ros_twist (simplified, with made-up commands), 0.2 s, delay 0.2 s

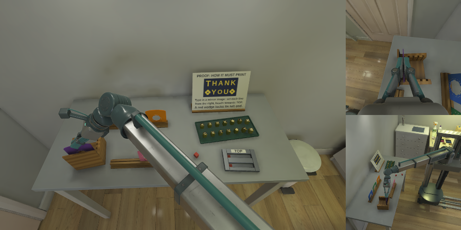R 735 -589 154, 75 14 -65, 17 -99 -2, 1. Camera 405 -271 668, -2 -64 -77, -100 4 -2

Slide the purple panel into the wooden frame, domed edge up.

twist: {linear: {x: 0.000, y: 0.001, z: -0.024}, angular: {x: 0.00, y: 0.00, z: 0.00}}
gripper: {position: 0.000}
